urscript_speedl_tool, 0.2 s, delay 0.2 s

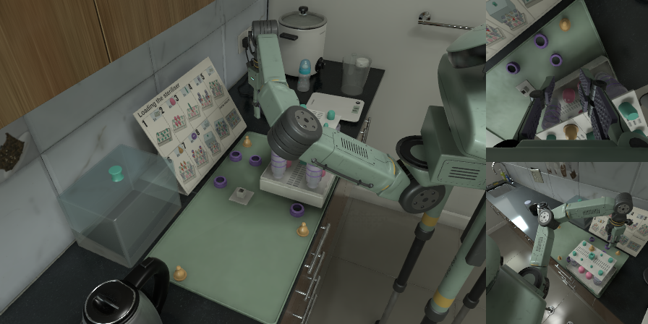R 52 640 1033, 1 100 -1, 85 0 52, 40. Base. Camera 1701, -1 64 77, 100 2 0

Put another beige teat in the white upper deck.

speedl(in_tool([0.156, 0.015, 0.171, 0.02, 0.01, -0.62]), a=5)
rq_move(170)
set_base([0.000, 0.000, 0.00])
